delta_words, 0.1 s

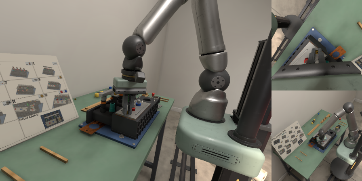R -8 202 456, 0 100 1, -92 0 -40, 9. Base. Camera 311, 3 26 97, 99 -12 0

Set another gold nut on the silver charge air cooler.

R left 2 down 1 cw 21 close 9
